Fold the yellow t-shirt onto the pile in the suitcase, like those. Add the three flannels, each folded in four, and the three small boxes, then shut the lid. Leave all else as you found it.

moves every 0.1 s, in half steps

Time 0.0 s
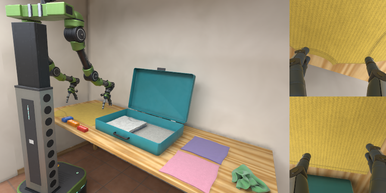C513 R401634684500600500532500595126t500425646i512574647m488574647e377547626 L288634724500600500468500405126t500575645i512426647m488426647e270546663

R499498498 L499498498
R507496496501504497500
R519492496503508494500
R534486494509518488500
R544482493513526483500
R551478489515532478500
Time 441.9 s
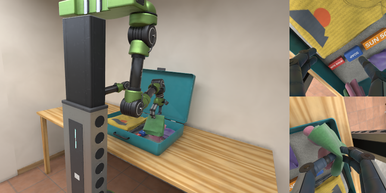C513 R522599527476591465433459438005t500490642i512512645m488512645e486565461 L481611582500600500597500523099t500559646i512443646m488443646e391566532

R499440498e501444502 L497440499e501444502
R499450498e500444500 L497450499e500444500
R499466498e499452498 L499466498e500452500
hold
hold
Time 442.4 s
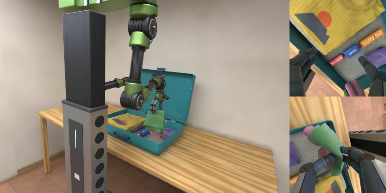C513 R522592527476591465433459438005t500490642i512512645m488512645e486555461 L481604582500600500597500523099t500559646i512443646m488443646e391556532

hold
hold
L497498499
B494500500
B481500500
B465500500
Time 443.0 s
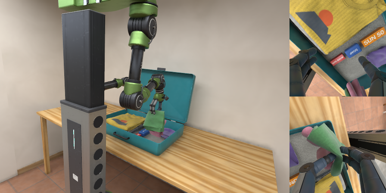C513 R521592524476590465433458438005t500490642i512512645m488512645e484554458 L479604579500600500597500523099t500559646i512443646m488443646e389555529

B452500500
B447500500
B449500500
B459500500
Rt500524487 B475500500
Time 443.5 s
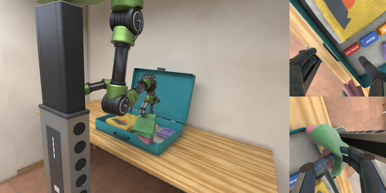C513 R504591500477591466433460438005t500490642i512512645m488512645e470554438 L463603555501600501597499523099t500559646i512443646m488443646e375555508

hold
hold
Ri500480491
hold
hold
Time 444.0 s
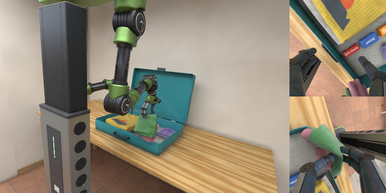C513 R507592504476590465433458438005t500490642i512512645m488512645e469555436 L465604558500600500597500523099t500559646i512443646m488443646e374555507

Ri500479490
hold
hold
hold
hold
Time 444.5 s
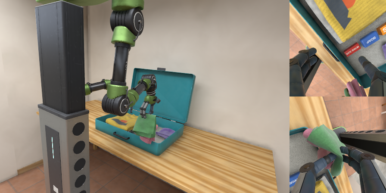C513 R506592502476591465433459438005t500490642i512512645m488512645e469554436 L464603557500600500597500523099t500559646i512443646m488443646e374555506

hold
Rm500480490
hold
hold
hold
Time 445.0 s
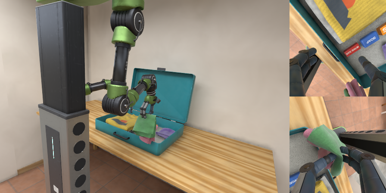C513 R506592502476591465433459438005t500490642i512512645m488512645e469554436 L464603557500600500597500523099t500559646i512443646m488443646e374555506

hold
hold
hold
hold
hold
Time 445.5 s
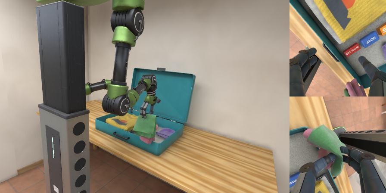C513 R506592502476591465433459438005t500490642i512512645m488512645e469554436 L464603557500600500597500523099t500559646i512443646m488443646e374555506

hold
hold
hold
hold
hold
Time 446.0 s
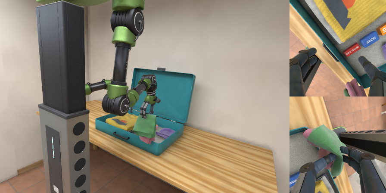C513 R506592502476591465433459438005t500490642i512512645m488512645e469554436 L464603557500600500597500523099t500559646i512443646m488443646e374555506

hold
hold
hold
hold
hold
hold
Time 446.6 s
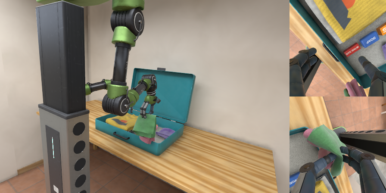C513 R506592502476591465433459438005t500490642i512512645m488512645e469554436 L464603557500600500597500523099t500559646i512443646m488443646e374555506

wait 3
R493502492
R487504486
R482510481
R480514477
R480522477
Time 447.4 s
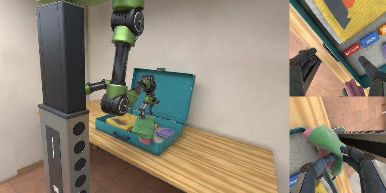C513 R504593500476591465433459438005t500490642i512512645m488512645e468554433 L464603557500600500597500523099t500559646i512443646m488443646e374555506

R482528481502502499500
R486536487
R493542495503502498500
R498546504
R504548511
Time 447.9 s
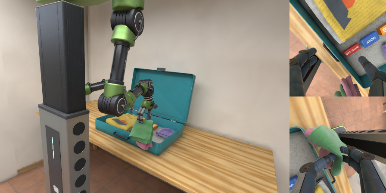C513 R501600498476591466432460438005t500490642i512512645m488512645e466553429 L464603557500600500597500523099t500559646i512443646m488443646e374555506

R512546521
R520542530
R525536539500500500500
R531532545
R533530548
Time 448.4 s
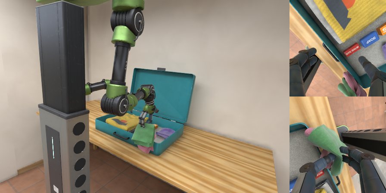C513 R505609504476591466433460438005t500490642i512512645m488512645e469554435 L464603557500600500597500523099t500559646i512443646m488443646e374555506

R534528550498500501500
R535526552
R532528551498500501500
R532530551498500501500
R531532549497500502500
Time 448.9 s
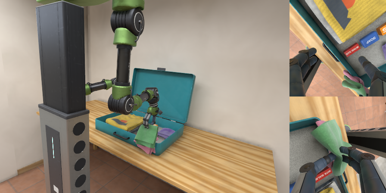C513 R512615514475590465433458439005t500490642i512512645m488512645e474556446 L464603557500600500597500523099t500559646i512443646m488443646e374555506

R532532546495500503500
R531532545
R528528539497500502500
R522524534
R515516521498500501500
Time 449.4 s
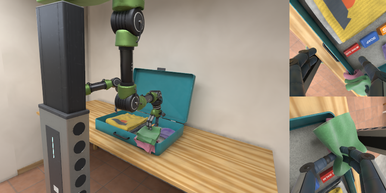C513 R518621523474589462434454440005t500490642i512512645m488512645e480556458 L464603557500600500597500523099t500559646i512443646m488443646e374555506

hold
hold
hold
hold
hold
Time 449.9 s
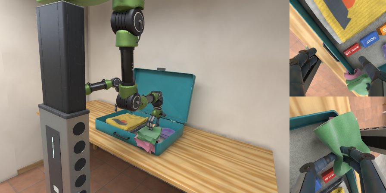C513 R519622524473588461435454440005t500490642i512512645m488512645e481556460 L464603557500600500597500523099t500559646i512443646m488443646e374555506

hold
hold
hold
hold
hold
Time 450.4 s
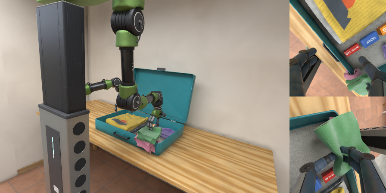C513 R519622524473588461434454440005t500490642i512512645m488512645e481556460 L464603557500600500597500523099t500559646i512443646m488443646e374555506

hold
hold
hold
hold
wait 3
R504504507
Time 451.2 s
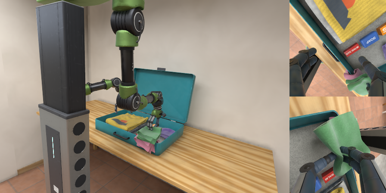C513 R519622524473588461434454440005t500490642i512512645m488512645e481556460 L464603557500600500597500523099t500559646i512443646m488443646e374555506

R508510514
R515518521
R520522526
R523524531
R524524533
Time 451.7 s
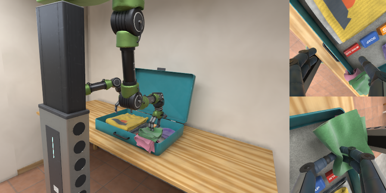C513 R522625528473588461435454440005t500490642i512512645m488512645e484555464 L464603557500600500597500523099t500559646i512443646m488443646e374555506

R525524534
R524524533
R526522533
R525522532
R523520531
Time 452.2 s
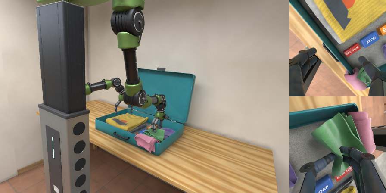C513 R527630535473588461435454440005t500490642i512512645m488512645e489553473 L464603557500600500597500523099t500559646i512443646m488443646e374555506

R522518529
R520516526
R518514522
hold
R504504507
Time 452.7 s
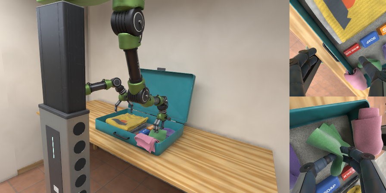C513 R531634540473588461435454440005t500490642i512512645m488512645e493551480 L464603557500600500597500523099t500559646i512443646m488443646e374555506

hold
hold
hold
hold
hold
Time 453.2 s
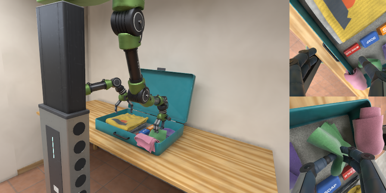C513 R531634540473588461434454440005t500490642i512512645m488512645e493551480 L464603557500600500597500523099t500559646i512443646m488443646e374555506

hold
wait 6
R503504505
R507510512501502497500
R510516517502502496500
R510520522
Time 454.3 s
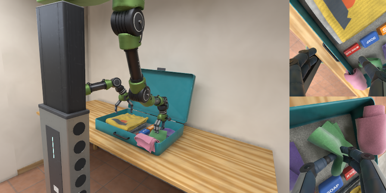C513 R532636542474589462434455440005t500490642i512512645m488512645e494550482 L464603557500600500597500523099t500559646i512443646m488443646e374555506

R512524525505500497500
R515526526507500496500
R514528524509500495500
R513528522508502493500
R513528522509502492500
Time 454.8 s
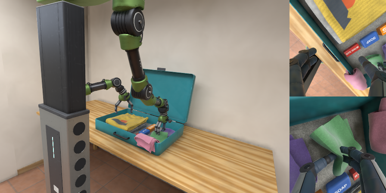C513 R535641548476591466432459439005t500490642i512512645m488512645e497547487 L464603557500600500597500523099t500559646i512443646m488443646e374555506

R510526522509502492500
R509526520511502491500
R508524518511502491500
R508526514511502491500
R507524512511502491500
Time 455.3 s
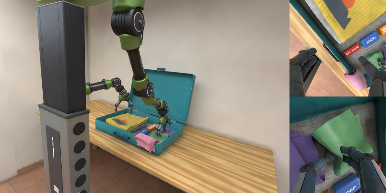C513 R538647552481594472430467437005t500490642i512512645m488512645e499545491 L464603557500600500597500523099t500559646i512443646m488443646e374555506

R507522512511502491500t500524486
R506520510511502491500
R503518510510502494500
R502516508509502495500
Rm500480491
